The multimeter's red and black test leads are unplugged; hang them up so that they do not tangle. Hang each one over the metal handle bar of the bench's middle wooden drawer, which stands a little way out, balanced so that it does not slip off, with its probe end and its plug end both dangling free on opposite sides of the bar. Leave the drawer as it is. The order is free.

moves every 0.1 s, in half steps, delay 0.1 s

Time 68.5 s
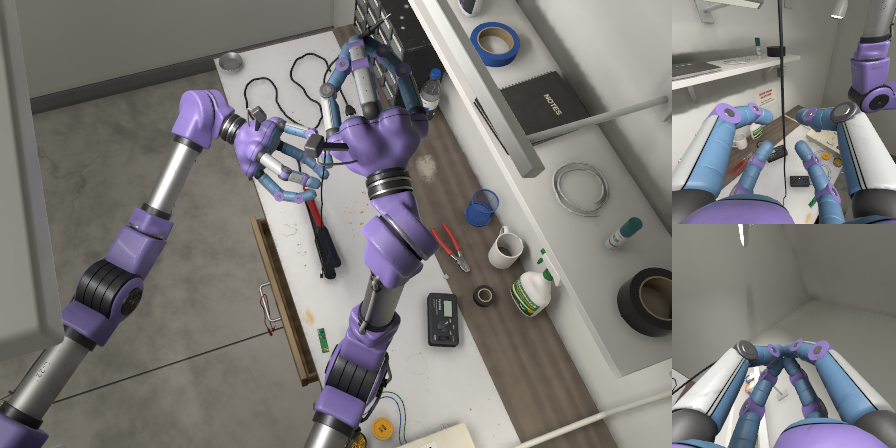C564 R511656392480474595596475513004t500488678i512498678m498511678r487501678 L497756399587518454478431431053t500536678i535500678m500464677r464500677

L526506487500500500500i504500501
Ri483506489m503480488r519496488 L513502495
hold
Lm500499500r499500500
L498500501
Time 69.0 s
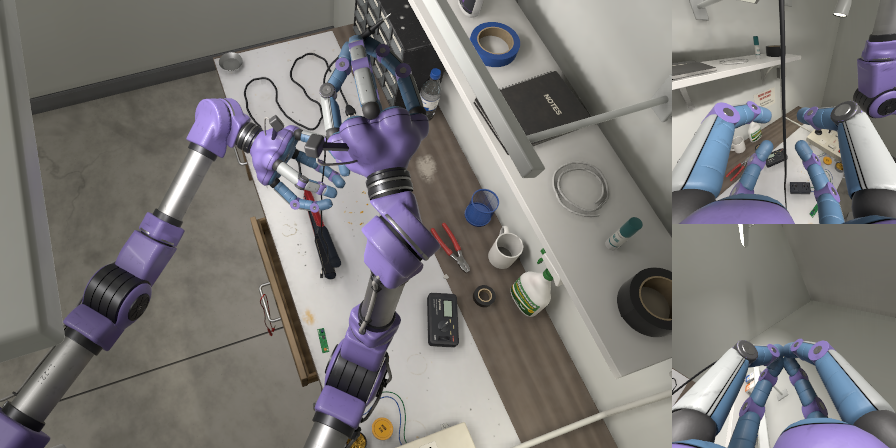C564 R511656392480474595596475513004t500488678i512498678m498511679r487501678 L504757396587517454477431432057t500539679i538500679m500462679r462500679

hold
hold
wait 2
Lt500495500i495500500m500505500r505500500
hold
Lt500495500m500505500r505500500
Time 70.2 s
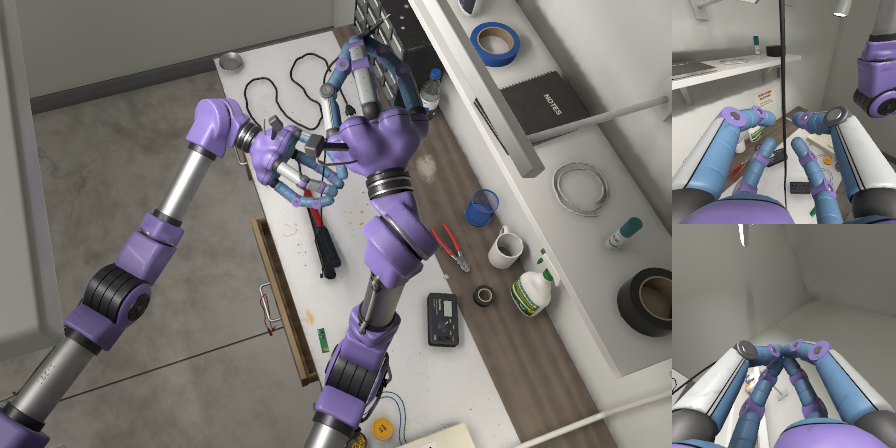C564 R511656392480474595596475513004t500488678i512498678m498511679r487501678 L504757396587518454477431432037t500529679i530500679m500471679r472500679

Lt500495500i495500500m500506500r506500500
Lt500495500i495500500m500506500r506500500
Lt500495500i495500500m500506500r506500500
Lt500495500i495500500m500506499r506500499
Lt500495500i494500500m500506499r507500499
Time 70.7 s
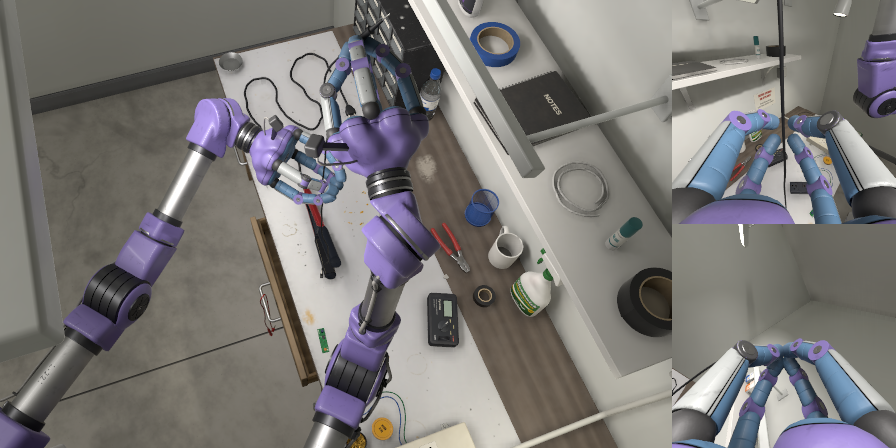C564 R511656392480474595596475513004t500488678i512498678m499511678r487501678 L504757396587518454477431432021t500521679i522500679m500480680r480500680

Lt500495500i494500500m500506500r506500500
Lt500495500i494500500m500505500r505500500
Ri482503488m501480487 Lt500495500i494500500m500505500r506500500
Lt500495500i494500500m500506500r506500500
Lt500495499i493500499m500506499r506500499
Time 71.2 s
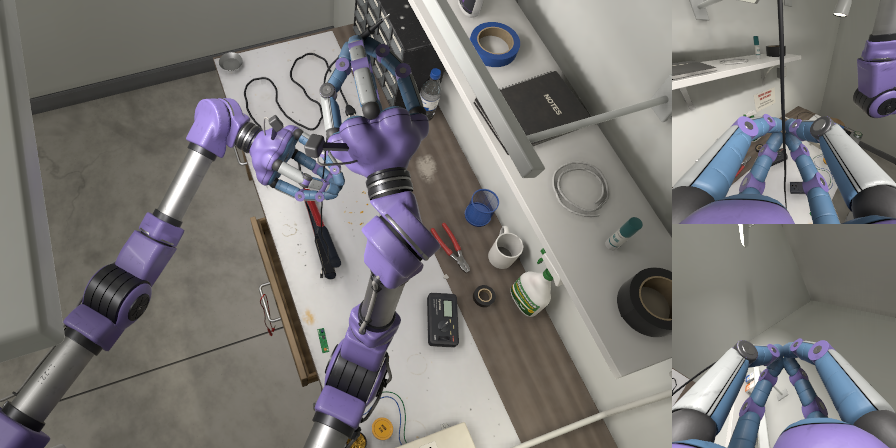C564 R511656392480474595596475513004t500488678i512498678m498511678r487501678 L504757396587518454477431432006t500513679i514500680m500487680r488500680

Lt500494500i493500499m500507499r506500499
Lt500497498i495500497m500505497r506500497
R504500499 Lt500494497i492500495m500509495r510500495
R515504494501500502500 Lt500493496i491500495m500510495
R531508486499500504500 Lr510500495
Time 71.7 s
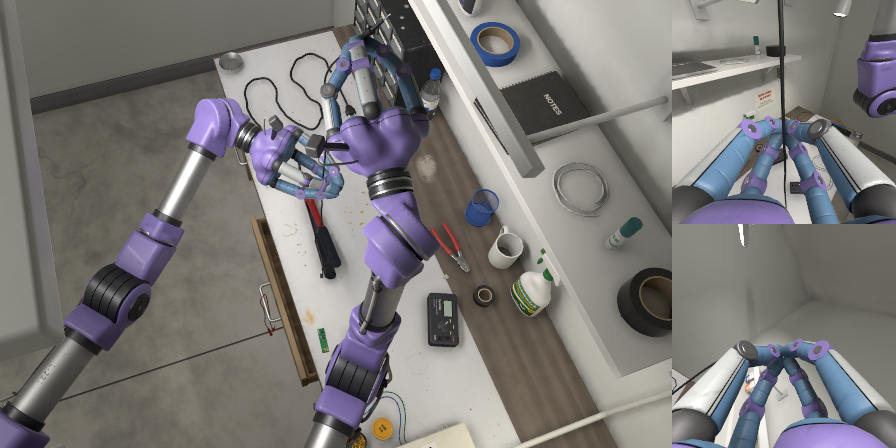C564 R511656392480474595596475513004t500488678i512498678m498511678r487501678 L504757396587517454477431432002t500511680i512500680m500489680r489500681

R552512476496500509500
R570518467493502512500 Lt500494497r509499495
R583526462491502515500 L498500501
R590530458492502517500 Lt500493496i490500495m500511494r512499495
R590534458490502517500 L498500501t500488493i482499490m500518489r520500490
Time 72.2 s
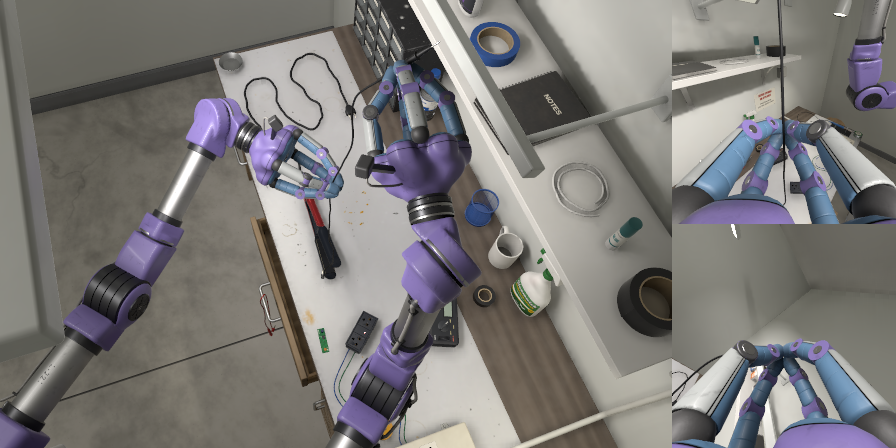C564 R529662384484477596598486513004t500488678i512498678m498511678r487501678 L503757396587517454478431431001t500511680i511501680m500490681r490500681

R588540458488504516500 Lt500483490i475499485m500526484r528500485
R586548459488504516500i482504489r519497488 L498500501r527500484
R585554459488504518500 L498500501
R579560463484504519500 L498500501
R574566466482504517500 L496500501
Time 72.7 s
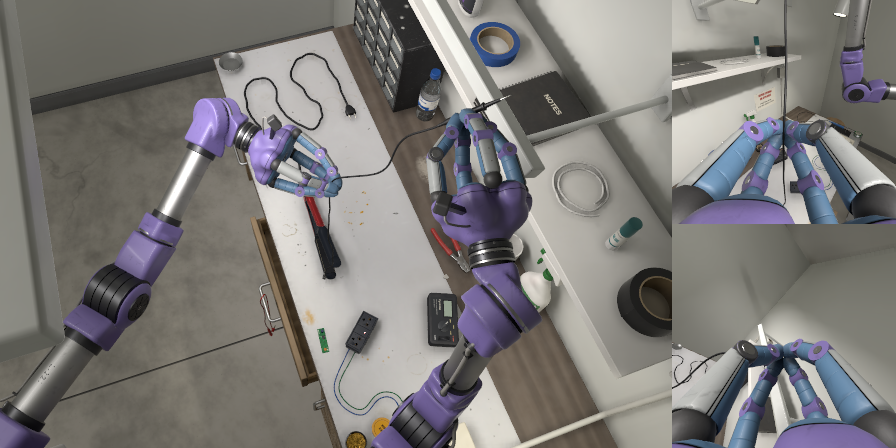C564 R552674373491486599599503510004t500488678i512498678m498511678r487501678 L503757396587517454478431431000t500510680i510500680m501490681r491500682

R571572469482504517500
R565578471482504519500 L496500501
R559584474480504518500i482502488r519499488 L496500501
R552588478478504518500 L496498501
R547592482478504518500 L496498501
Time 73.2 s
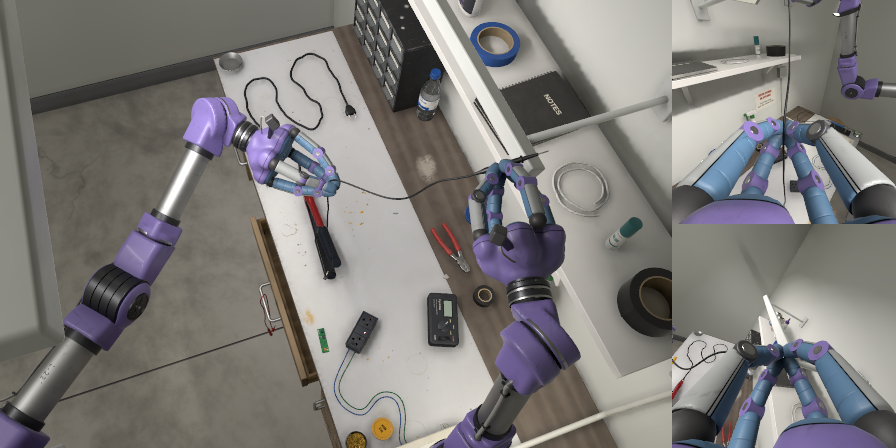C564 R570696365495502600598521504004t500488678i512498678m498511678r487501678 L502757397587518454478431432000t500510680i510500680m501490681r491500682

R541596483478502518500 L496498501500502500500
R534598487476502519500 L494500502
R529600491476502519500 L494498502
R521602494476502519500 L495498503
R517604495476502521500 L494500502
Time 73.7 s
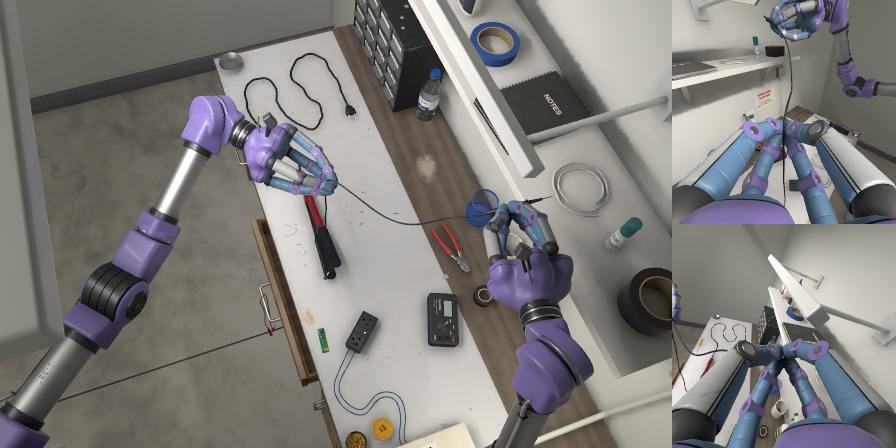C564 R579722361496521598592538495004t500488678i512498678m498511678r487501678 L501757397587517453477431432000t500510680i510500680m501490681r491500682

R510606497476502521500 L494500502
R504606501478500520500 L492500502
R499606504478500520500 L492498502
R495606505480500520500 L493500504
R489604507481500522500 L495500503
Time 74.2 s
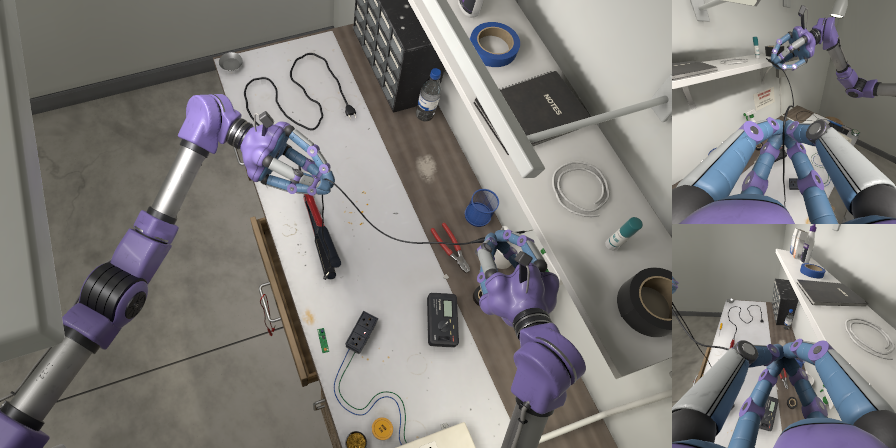C564 R581752361492539592583553485004t500488678i512498678m498511678r487501678 L499756398587518453477431432000t500510680i510500680m501490681r491500682

R484604508483500523500 L494498502
R478602512483500523500 L494498502
R475602515485498522500 L494500502
R469602516488498524500 L494500502
R465600517488500524500 L496498501
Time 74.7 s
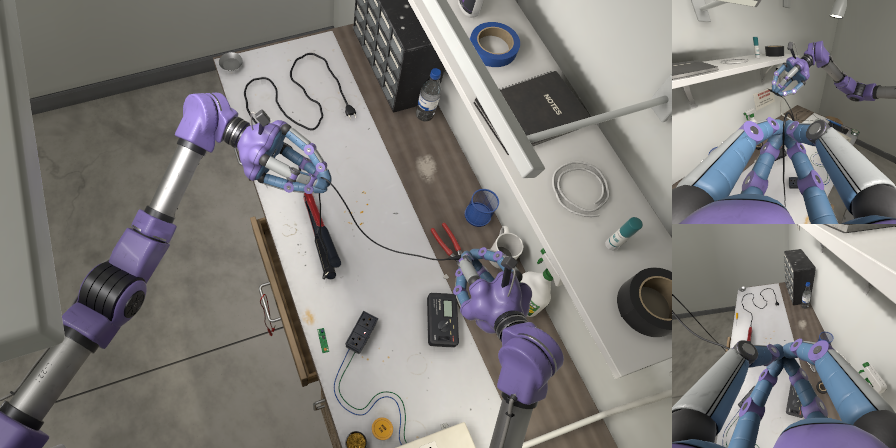C564 R575780364482549586571567477004t500488678i512498678m498511678r487501678 L497756398587518453477431432000t500510680i510500680m501490681r491500682

R459596519488500526500 L496498501
R456594522490500525500 L495500503
R451592525492500525500
R445588527494500526500 L496498501
R441586528495500528500 L496498501
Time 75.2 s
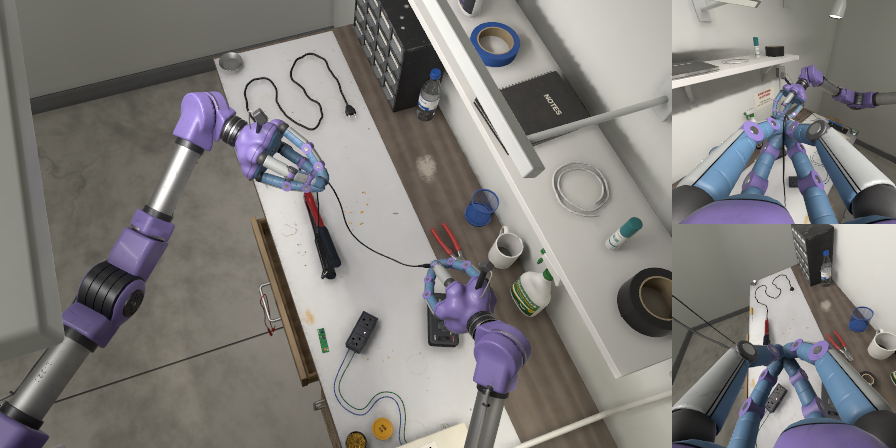C564 R563805370470550581553579471004t500488678i512498678m498511678r487501678 L496756399587517453477431432000t500510680i510500680m501490681r491500682

R439582528495500528500 L496500501
R434576532497502528500 L496500501
R428572533497502528500 L496500501
R424568534497502528500
R423562537499502527500 L498500501
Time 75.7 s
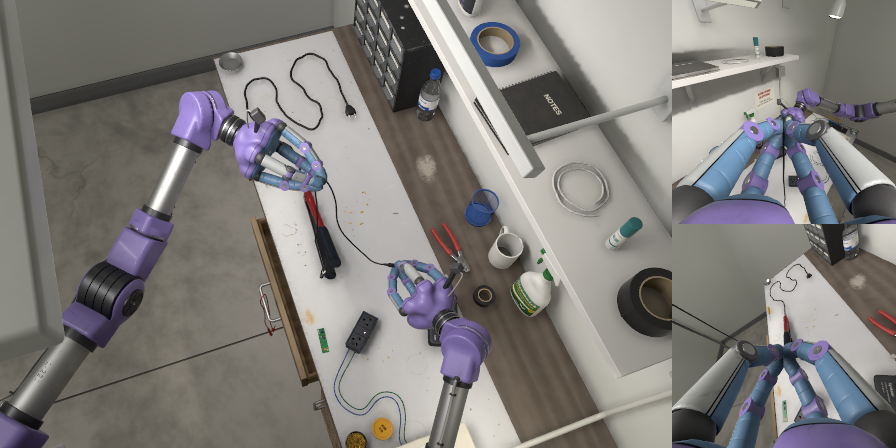C564 R544826378459543580531589467004t500488678i512498678m498511678r487501678 L495756399587518453477431432000t500510680i510500680m501490681r491500682

R419556538499504529500 L498500501
R415554539499504529500 L496500501
R414548541499504527500
R415542539499504527500
R422534535498504525500
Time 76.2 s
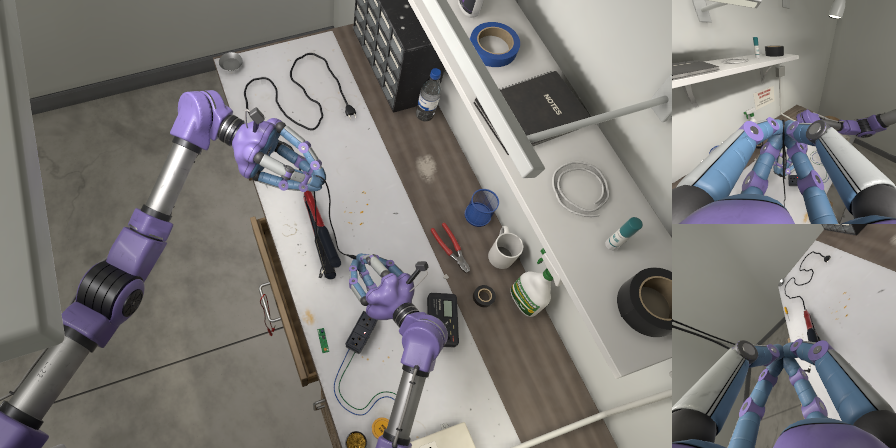C564 R522840389451532581505594466004t500488678i512498678m498511678r487501678 L495756399587518453477431432000t500510680i510500680m501490681r491500682

R435528529499502519500 L498498501
R454518520499502513500
R472512511500502508500
R489506505
hold
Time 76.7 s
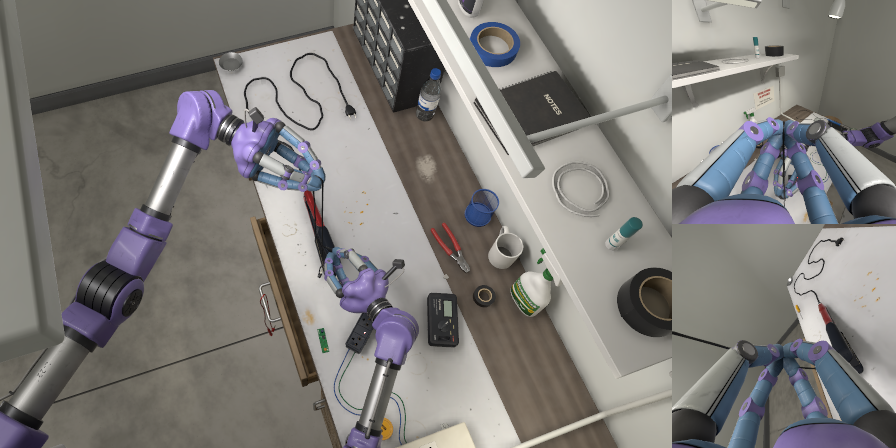C564 R508845395449525582491593466004t500488678i512498678m498511678r487501678 L494756399587518453477431432000t500510680i510500680m501490681r491500682

Lm499526483
hold
hold
hold
R500500500
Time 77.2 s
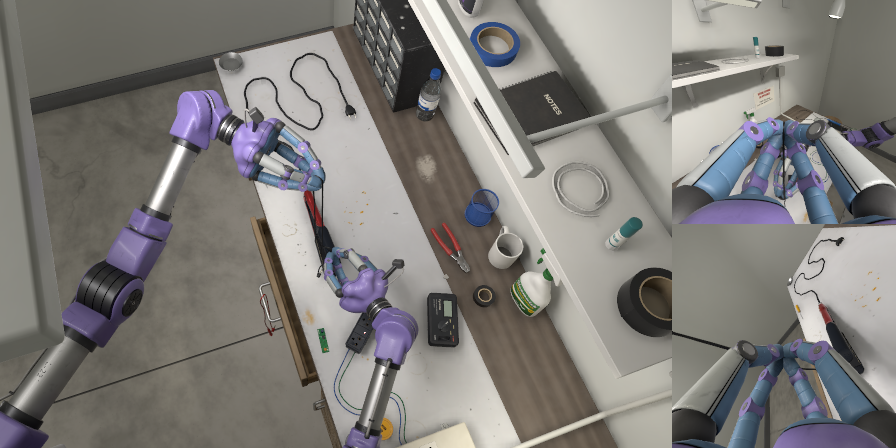C564 R508845395449525582491593466004t500488678i512498678m498511678r487501678 L494756399587518453477431432000t500510680i510500680m501490681r491500682

hold
hold
hold
hold
hold
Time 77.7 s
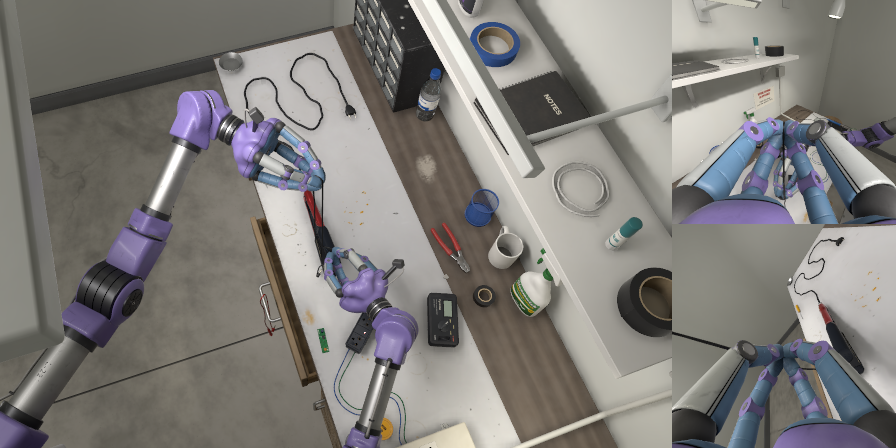C564 R508845395449525582491593465004t500488678i512498678m498511678r487501678 L495756399587518453477431432000t500510680i510500680m501490681r491500682

Rt500510494i486502491m502484490r515499491
Rt500504498i495501497m501494497r506500497
Rt500499500i501500500m500501500r499500500
Rt500497500i503500500m500503500r497500500
Rt500495500i505500500m500505500r495500500
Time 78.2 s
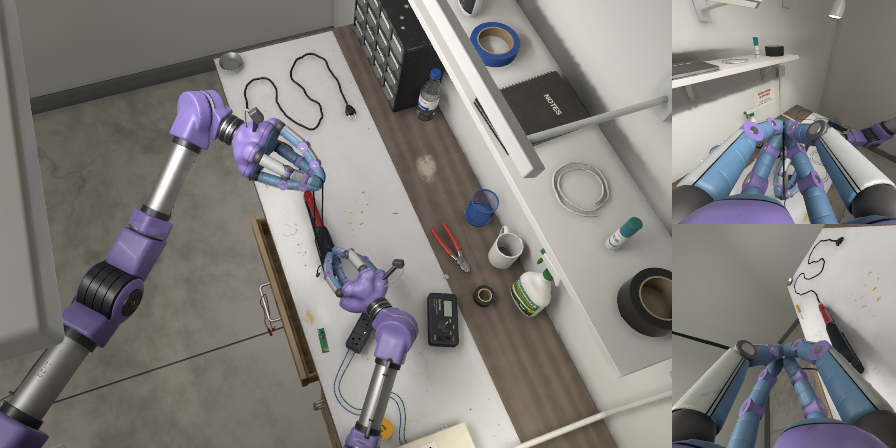C564 R508845395449525582491593465007t500487678i513498678m498513679r486501679 L495756399587518453477431432000t500510680i510500680m501490681r491500682

Rt500486500i512501500m501513500r489500500
Rt500488501
Ri509501501m502510500r492500501
R500500500
Ri502501501m501502500r498499500
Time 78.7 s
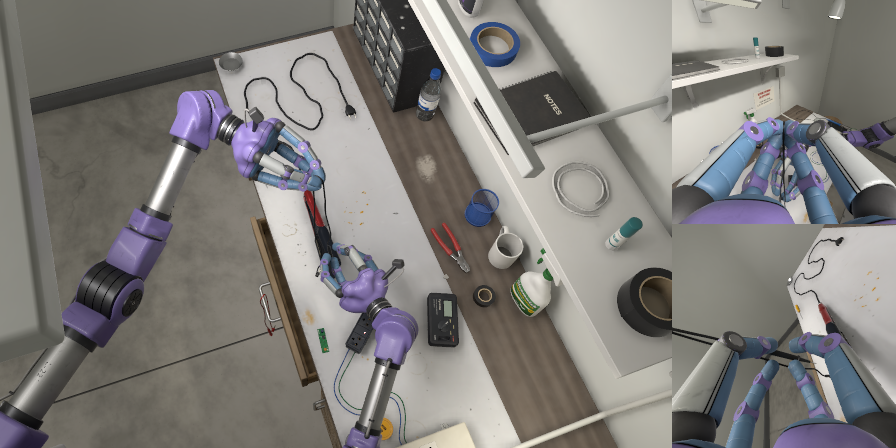C564 R508845395449526582491593465033t500473679i525499678m499526679r475501679 L494756399587518453477431432000t500510680i510500680m501490681r491500682

hold
R507498494 L496498499
R513496486 L491496496
R525494475 L481492490501500502500
R538492465 L470490487502502501500
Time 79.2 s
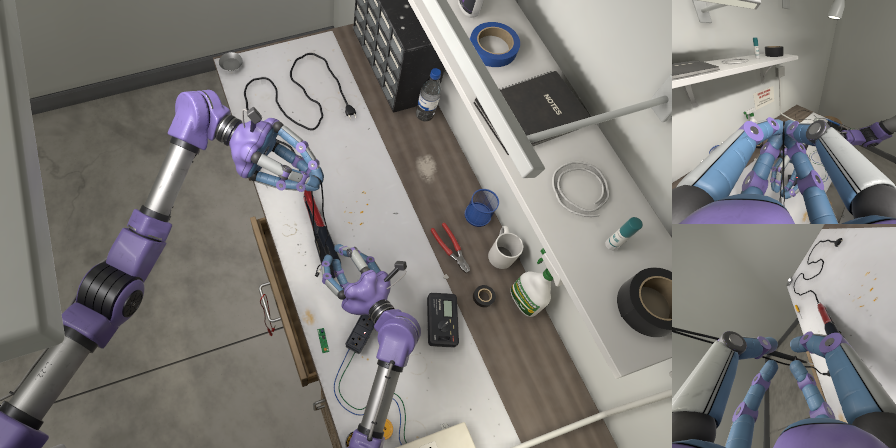C564 R510845393449526582491593465034t500473679i527500679m500527679r474500679 L493755399587518453477431432000t500510680i510500680m501490681r491500682

R551488452 L458490482503502503500
R562486443 L449490478503500503500
R566484437 L437490473503498505500
R567484439 L427494467504498507500
R557486448 L416500464504496509500
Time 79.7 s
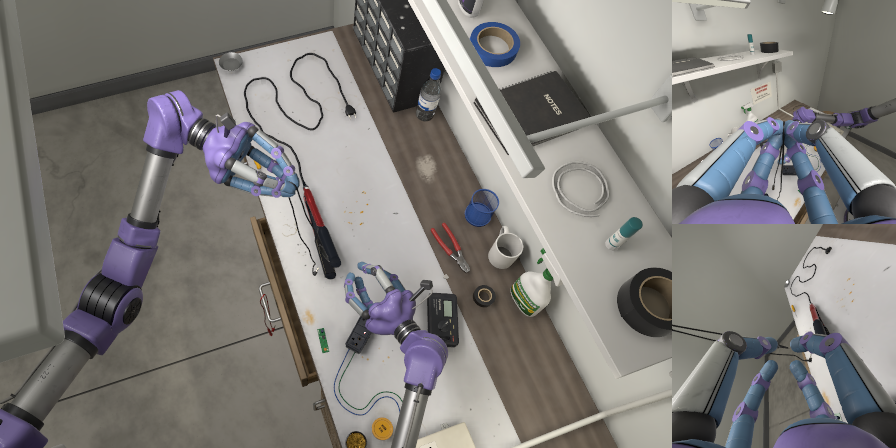C564 R526842379449526582491593465034t500473679i527500679m500527679r474500679 L479752393587523455481432429000t500510680i510500680m501490681r491500682

R547490457 L411504461505492511500
R532492471 L414510462505490511500
R520496480 L421516465505490511500
R510498491 L432522470503492512500
L444526475503494512500
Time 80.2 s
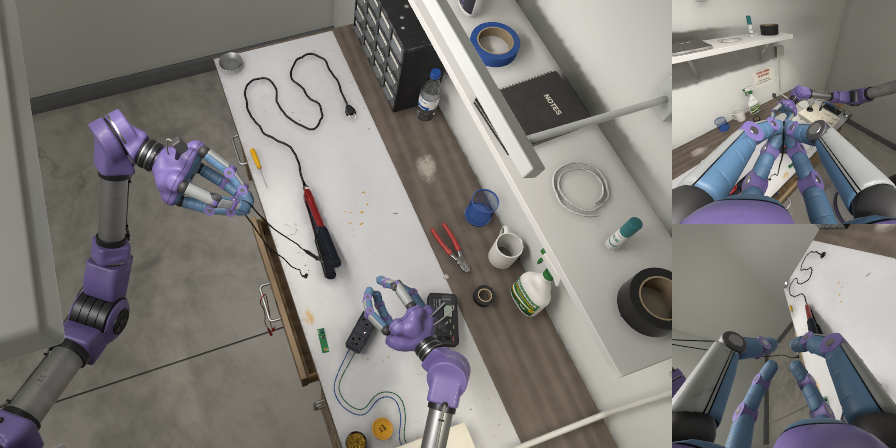C564 R535839370449526582491593465034t500473679i527500679m500527679r474500679 L457755384588533466495435425000t500510680i510500680m501490681r491500682

L458526482501494510500
L470526489501494510500
L481520492
R500500500 L490514494501500504500
L496508499
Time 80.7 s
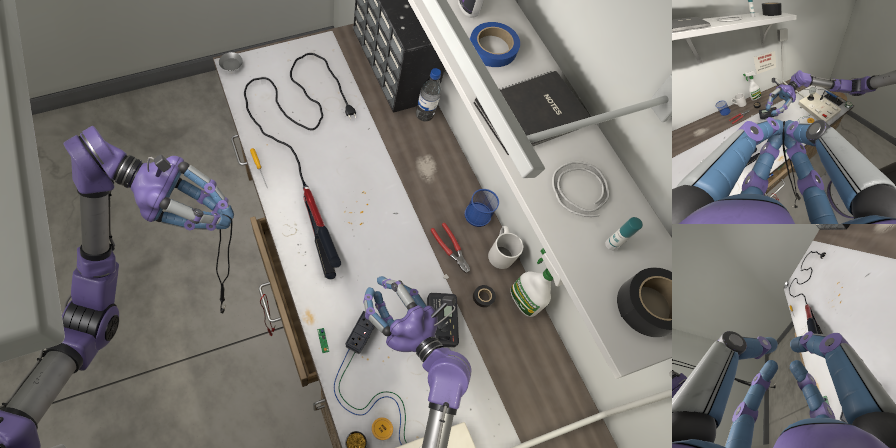C564 R535839370449526582491593465034t500473679i527500679m500527679r474500679 L449762380587540471504436424000t500510680i510500680m501490681r491500682

L498502501499500502500
hold
hold
hold
hold
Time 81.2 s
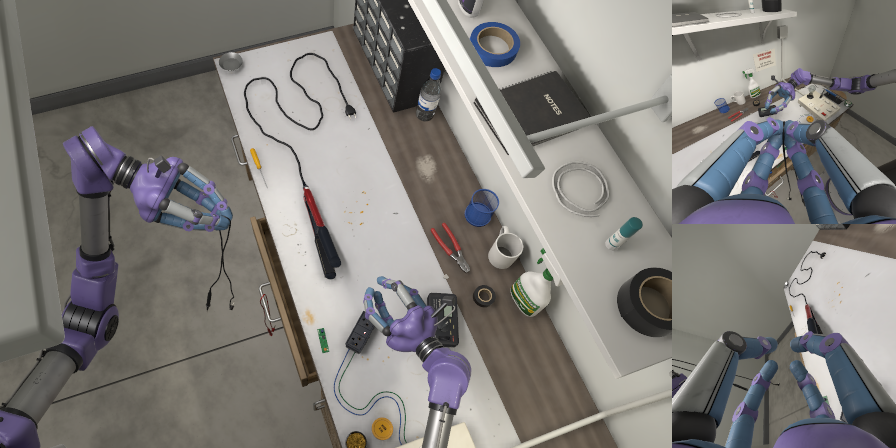C564 R535839370449526582491593465034t500473679i527500679m500527679r474500679 L448762380587541471505435424000t500510680i510500680m501490681r491500682

hold
hold
hold
hold
hold
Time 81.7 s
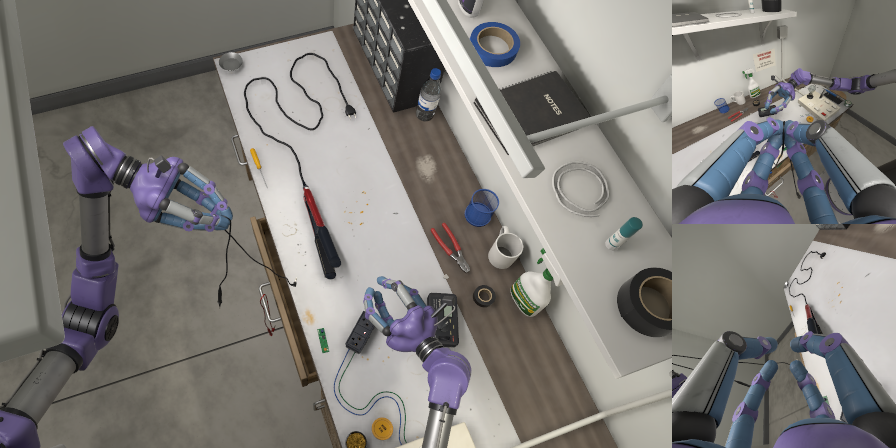C564 R535839370449526582491593465034t500473679i527500679m500527679r474500679 L448762380587541471505435424000t500510680i510500680m501490681r491500682

hold
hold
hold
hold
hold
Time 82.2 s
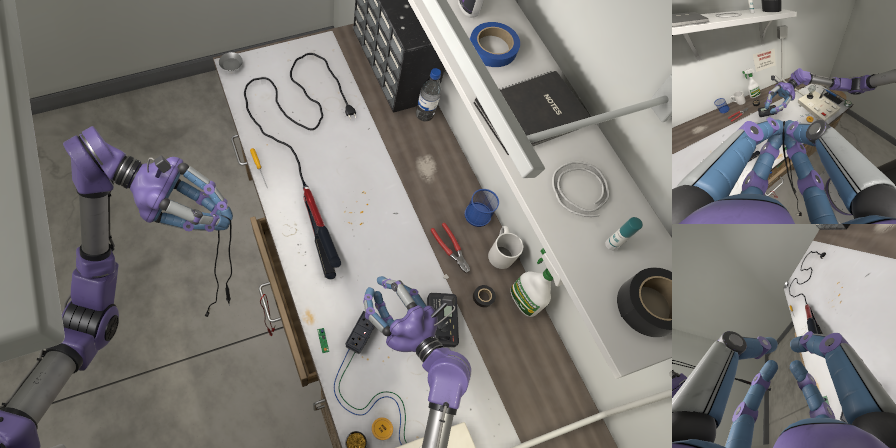C564 R535839370449526582491593465034t500473679i527500679m500527679r474500679 L448762380587541471505435424000t500510680i510500680m501490681r491500682

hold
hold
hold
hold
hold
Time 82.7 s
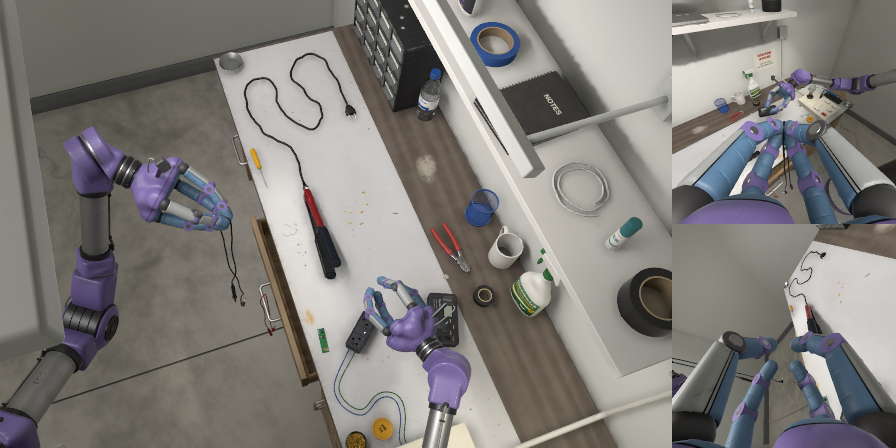C564 R535839370449526582491593465034t500473679i527500679m500527679r474500679 L448762380587541471505435424000t500510680i510500680m501490681r491500682

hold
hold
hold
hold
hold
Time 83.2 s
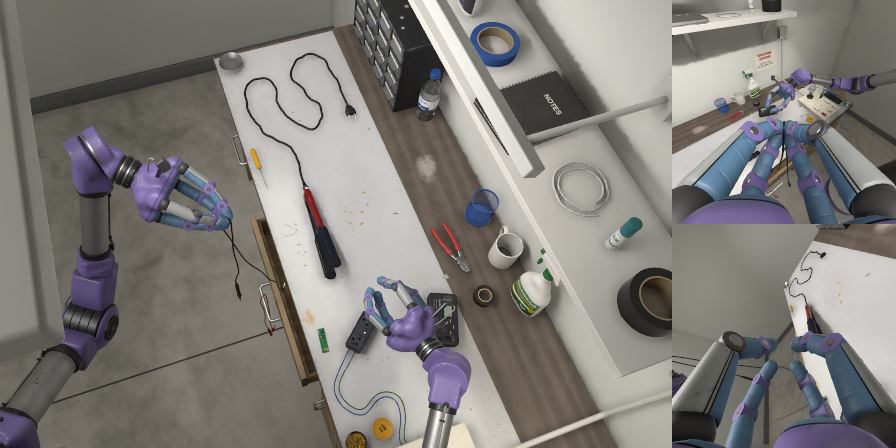C564 R535839370449526582491593465034t500473679i527500679m500527679r474500679 L448762380587541471505435424000t500510680i510500680m501490681r491500682

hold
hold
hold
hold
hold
